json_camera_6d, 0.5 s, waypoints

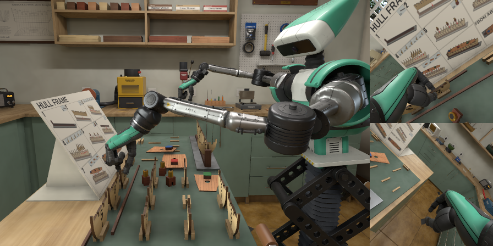R 5 -114 1417, -1 98 20, -98 4 -21, 5, tips 15 33 124, 16 61 125, 6 43 74, -10 40 66, -22 39 60. L -179 134 722, -1 98 19, 100 0 4, 0, tips 15 -37 125, 16 -54 126, 6 -43 74, -10 -41 66, -21 -39 59. Base. Camera 335, 1 -98 -19
{"right": {"position": [0.005, -0.114, 1.417], "rotation": [0.208, 0.193, -0.959, -0.978, 0.036, -0.205], "gripper": 0.005, "thumb": [0.015, 0.033, 0.124], "index": [0.016, 0.061, 0.125], "middle": [0.006, 0.043, 0.074], "ring": [-0.010, 0.040, 0.066], "little": [-0.022, 0.039, 0.060]}, "left": {"position": [-0.179, 0.134, 0.722], "rotation": [-0.042, -0.194, 0.980, 0.999, -0.002, 0.042], "gripper": 0.000, "thumb": [0.015, -0.037, 0.125], "index": [0.016, -0.054, 0.126], "middle": [0.006, -0.043, 0.074], "ring": [-0.010, -0.041, 0.066], "little": [-0.021, -0.039, 0.059]}, "base": [0.000, 0.000, 0.000]}

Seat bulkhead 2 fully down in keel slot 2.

{"right": {"position": [0.005, -0.114, 1.417], "rotation": [0.208, 0.193, -0.959, -0.978, 0.036, -0.205], "gripper": 0.005, "thumb": [0.015, 0.032, 0.124], "index": [0.015, 0.061, 0.125], "middle": [0.006, 0.044, 0.074], "ring": [-0.010, 0.040, 0.066], "little": [-0.021, 0.039, 0.060]}, "left": {"position": [-0.173, 0.107, 0.722], "rotation": [-0.012, -0.194, 0.981, 1.000, 0.003, 0.012], "gripper": 0.000, "thumb": [0.016, -0.050, 0.120], "index": [0.019, -0.041, 0.121], "middle": [0.006, -0.043, 0.070], "ring": [-0.010, -0.041, 0.063], "little": [-0.021, -0.039, 0.056]}, "base": [0.000, 0.000, 0.000]}
